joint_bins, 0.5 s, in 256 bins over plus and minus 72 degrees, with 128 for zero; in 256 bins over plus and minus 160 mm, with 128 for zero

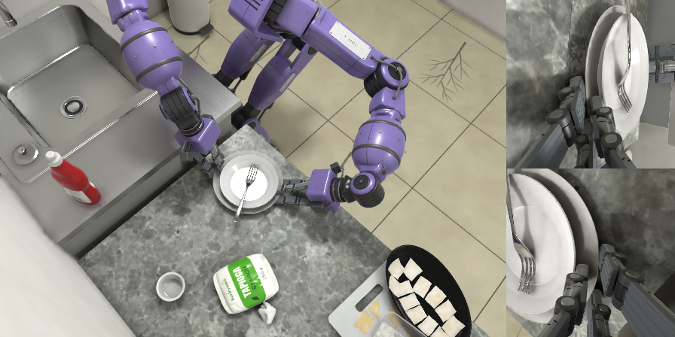R joints 145 4 -108 71 -42 43 49, 418 395 29, -18 36 -92, 41 -82 -40, 7. L joints -17 56 53 87 126 -87 2, 314 561 23, 48 -65 -59, 36 -47 81, 2. Torso joints 334. Camera 660 854 1044, -28 -35 -90, -81 58 3

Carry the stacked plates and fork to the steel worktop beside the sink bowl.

132 131 131 129 130 132 129 0 124 130 135 132 131 127 133 0 128
